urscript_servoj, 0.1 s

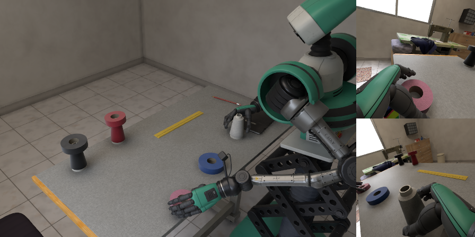R joints 56 59 -94 121 -113 2 -138, 325 23 794, -31 76 -57, 89 45 12, 83, tips 15 0 125, 21 99 126, 4 97 125, -12 96 122, -28 105 102. L joints -56 -3 33 133 -34 -22 127, 226 500 780, 76 11 -64, 1 -99 -17, 96, tips 15 14 121, 21 -103 125, 4 -109 124, -13 -109 121, -28 -106 101. Torso joints 222. Camera -307 1108 1615, 57 -62 -53, -73 -68 1
servoj([0.9717, 1.0279, -1.6369, 2.1162, -1.9719, 0.0322, -2.4077]) # right
rq_move(36) # right
set_thumb([0.015, 0.000, 0.125]) # right
set_index([0.021, 0.099, 0.126]) # right
set_middle([0.004, 0.097, 0.125]) # right
set_ring([-0.012, 0.096, 0.122]) # right
set_little([-0.028, 0.105, 0.102]) # right
servoj([-0.9764, -0.0437, 0.5828, 2.3143, -0.5974, -0.3847, 2.2234]) # left
rq_move(0) # left
set_thumb([0.015, 0.014, 0.121]) # left
set_index([0.021, -0.103, 0.125]) # left
set_middle([0.004, -0.109, 0.124]) # left
set_ring([-0.013, -0.109, 0.121]) # left
set_little([-0.028, -0.106, 0.101]) # left
set_torso([0.222])

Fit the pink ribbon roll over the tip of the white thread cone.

servoj([0.8858, 1.0162, -1.5534, 2.1133, -2.0002, 0.0616, -2.4116]) # right
rq_move(34) # right
set_thumb([0.015, -0.002, 0.125]) # right
set_index([0.021, 0.097, 0.125]) # right
set_middle([0.004, 0.095, 0.125]) # right
set_little([-0.028, 0.098, 0.106]) # right
servoj([-0.9673, -0.0339, 0.5727, 2.2994, -0.6205, -0.3902, 2.2433]) # left
set_thumb([0.015, 0.014, 0.123]) # left
set_index([0.021, -0.107, 0.124]) # left
set_middle([0.004, -0.108, 0.124]) # left
set_ring([-0.013, -0.108, 0.121]) # left
